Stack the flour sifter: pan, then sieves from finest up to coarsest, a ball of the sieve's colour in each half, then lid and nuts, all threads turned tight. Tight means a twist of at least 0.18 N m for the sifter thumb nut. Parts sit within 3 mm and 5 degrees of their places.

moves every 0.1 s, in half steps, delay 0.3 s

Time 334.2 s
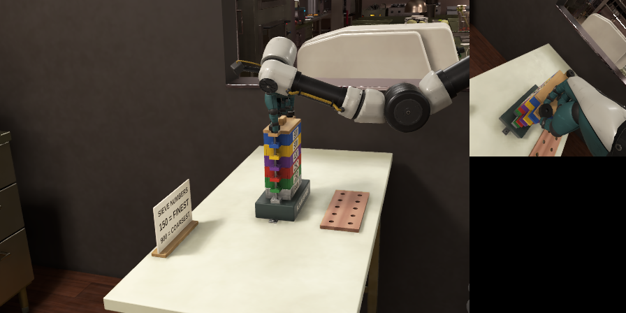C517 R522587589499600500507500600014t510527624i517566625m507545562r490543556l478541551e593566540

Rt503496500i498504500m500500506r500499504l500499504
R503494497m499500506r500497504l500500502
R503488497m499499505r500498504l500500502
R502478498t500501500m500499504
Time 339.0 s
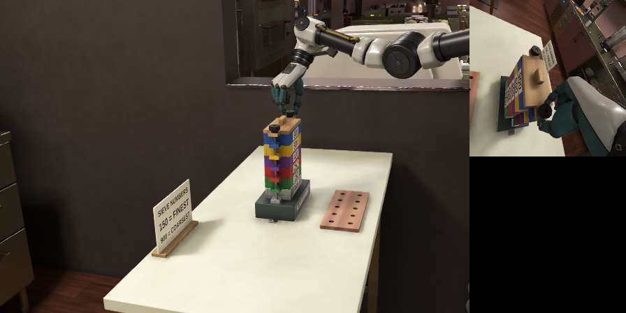C517 R536587628500600500418500443015t515525624i515567626m507543574r490540566l478539559e611549588

R503498497500570502500t502518495i503478493m500500497r500500497l501500497
R504496499500574502500t503523492i504474490
R504496501500574500500m500500497r500500497
R504496501500574500500i503475490m500500497r500500497l501500498
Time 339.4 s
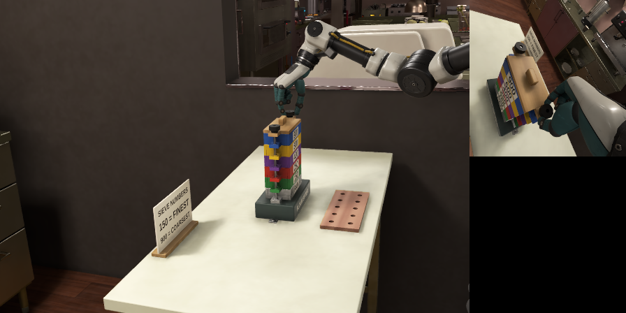C517 R536587627500600500403500476013t514527624i516566626m507543573r490540565l478539559e622561590

R504496501500574500500t505521493m500500497l500500498
R504496501500574500500t506521493m500500497r500500497l500500498
R504496501502574498500m500500497r500500497l500500498
R506496501502574498500
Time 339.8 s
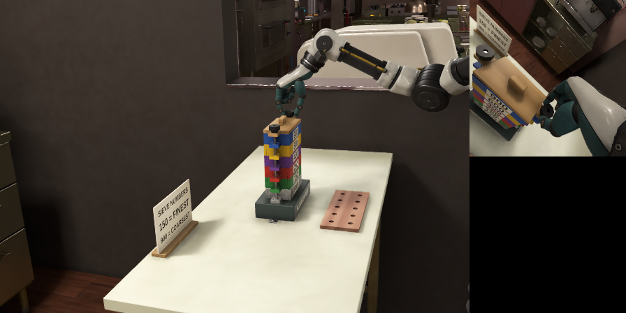C517 R536587627499600500403499526010t513529623i518565626m507544569r490540562l479539555e626568587

R506496501502574498500t507521493m500500497r500501498l500501498
R508496500500574498500
R508496500500562498500
R508496498501544496500t508521493m500501498r499501499l500501499
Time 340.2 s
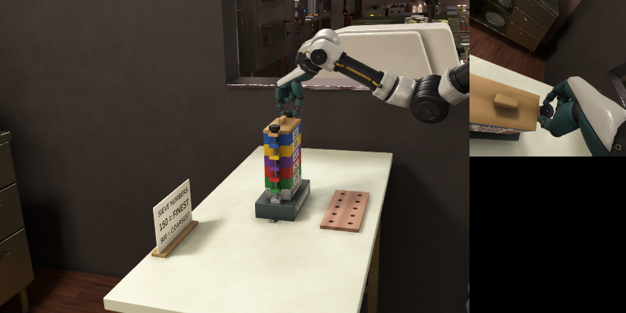C517 R536587627499600500427499569010t513529623i519565626m507544566r491540559l479539553e619573578

R503494497500500500500
hold
Rt510521493r500501499l500501499
hold
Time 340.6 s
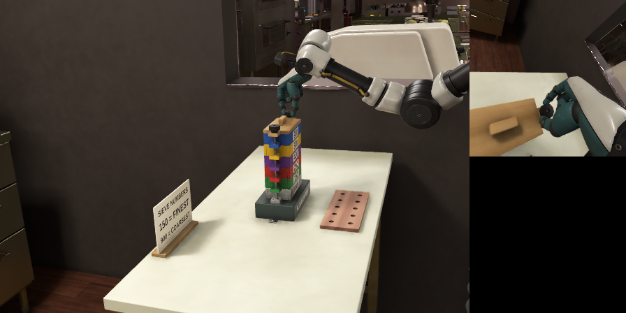C517 R535587627499600500456499590010t513529623i519565626m507544563r490541557l478541552e614572573

hold
R505496497500504498500
R505496497500516500500t509525491i501472488r500501499
R505494497500532498500
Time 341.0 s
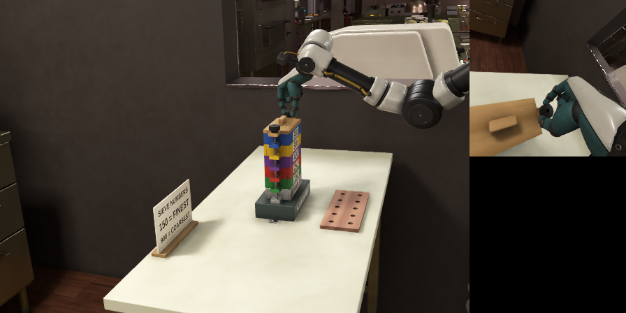C517 R536587628497600500449499586011t515529624i519565626m507545563r490542556l478542551e615573574

R503494497500540498500t510526491i501471488
R503496495500542498500i499471487
R503496497500542498500
R507496496498544498500i503472488
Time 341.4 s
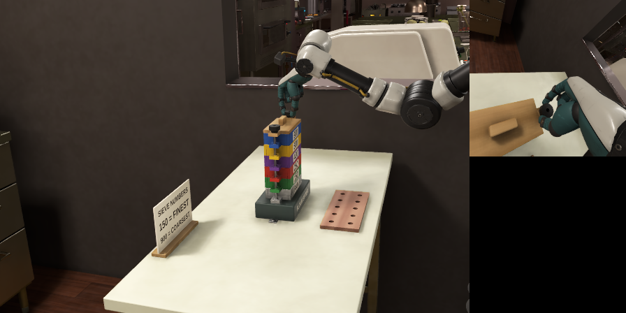C517 R536587628497600500461499592010t514529624i521565626m507545563r490543556l478542551e612572571

R507496496498544498500
R507496494499542496500
R507494494499534496500t511526490
R505494493500524498500
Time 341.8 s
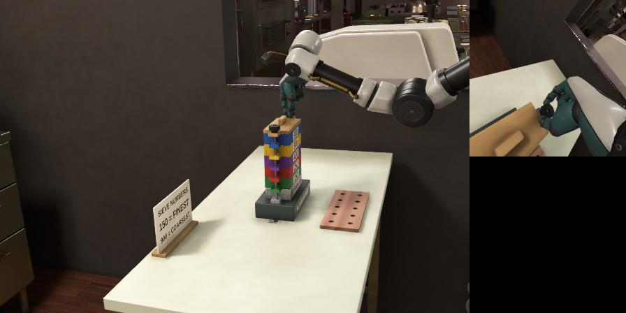C517 R535587628496600500488500599011t515529624i518565626m507545563r490543556l478542551e605569567

R505496493500518498500
R505496493500516498500
R505496493498514498500
R505496493498514498500
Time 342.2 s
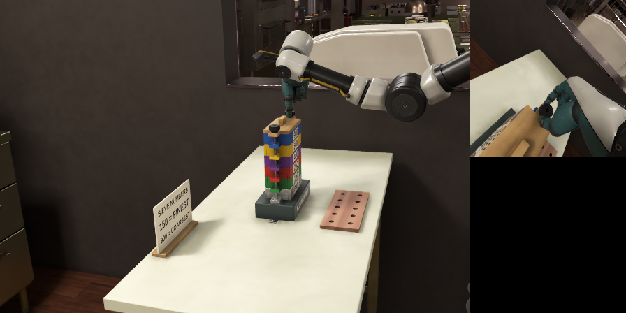C517 R536587628497600500509500600011t515529624i517565626m507545563r490543556l478542551e601565565

Rt503522491i504472489
hold
hold
Rt502522492i505473490
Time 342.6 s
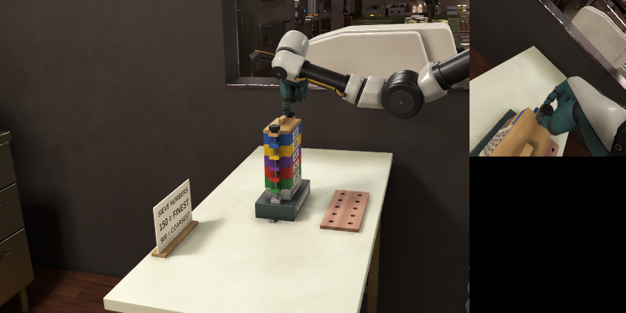C517 R535587628497600500517500599008t521531623i516565625m507545563r490543556l478542551e600563564

hold
R505494497500500500500
R503494497t501521492i504472489
Ri504471488
Ri505473489
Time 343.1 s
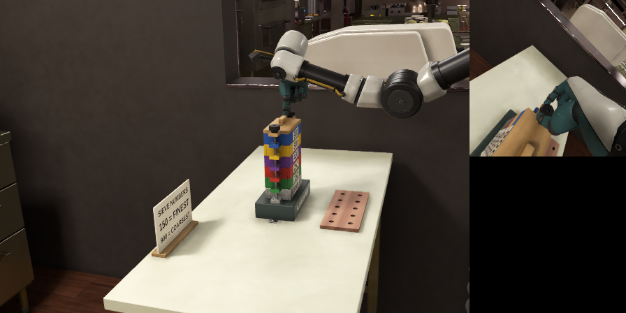C517 R535587628496600501517500599008t521531624i517565626m507545562r490543556l478542551e600564564

Rt501523491
hold
R503496497500500500500
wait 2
Rt500523491i505473488
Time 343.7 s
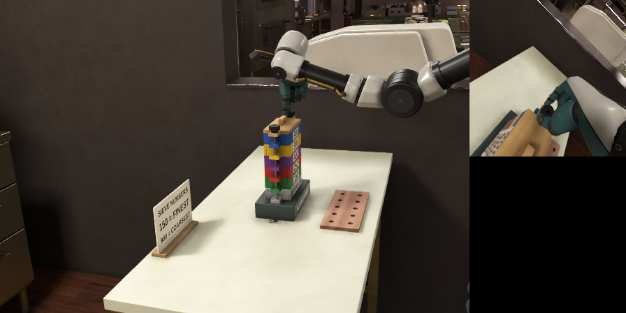C517 R535587628496600501517500599009t519531624i515564625m507545562r490543556l478542551e600563564

R502496498500500500500
hold
hold
hold
Rt500517494i502481493
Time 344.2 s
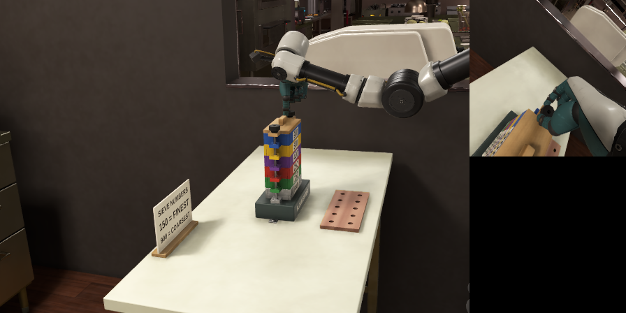C517 R535587629495600501517500599009t519530624i517563625m507545562r490543556l478542551e600564565

Rt500505499i500494499
Rt500499500i500501500
Rt500497500i500503500
Rt500495500i501505500m500500501r500500501
Rt498489500i500511500m500499505r500497503l500499501
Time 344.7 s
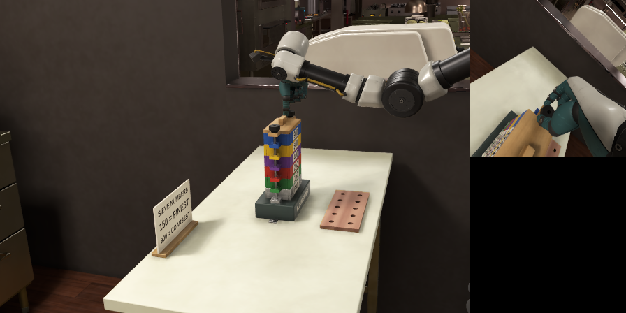C517 R535587629495600501517500599011t518528624i516564626m507545562r490543556l478542551e600563564

Rt497491500i499509500m500499506r500498506l501498505
Rt498495501m500500507r500499504l500498504
Ri499501500m500500506r500500507l501498506
R503496497t499500500m500500505
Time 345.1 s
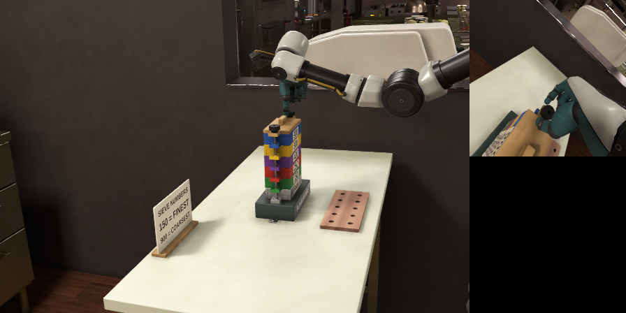C517 R534587629495600501517500599024t517519624i516574626m507544567r490540559l478541552e600563564

R503492497l501499504
R507478494497504495500m500500502r500500502
R510462490497502495500
R512452489499494496500
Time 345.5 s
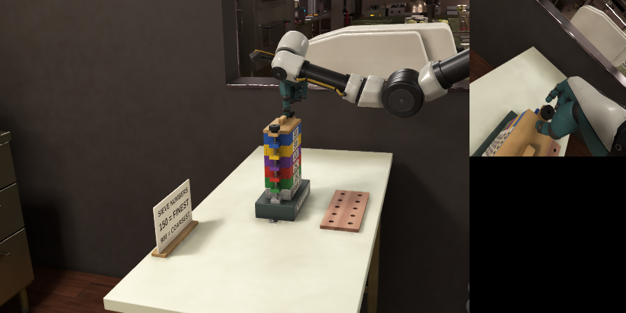C517 R535587628495600501517500599026t515518624i515575626m507544573r490540565l479539558e600563564

R514450491502482498500
R519452492502472498500
R525458491500466498500
R528462490500464498500
